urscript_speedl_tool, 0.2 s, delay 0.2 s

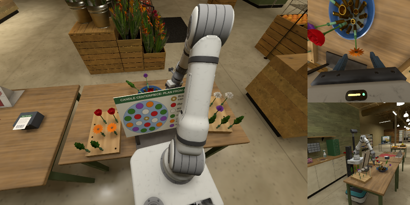R 111 645 551, -26 96 -6, 84 25 48, 69. Base. Head -14 54. Camera 830, 0 81 59, 100 0 0

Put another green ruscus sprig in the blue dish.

speedl(in_tool([-0.136, 0.166, -0.095, -0.23, -0.28, -0.11]), a=5)
rq_move(108)
set_base([0.000, 0.000, 0.00])
set_head([0.00, 0.00])
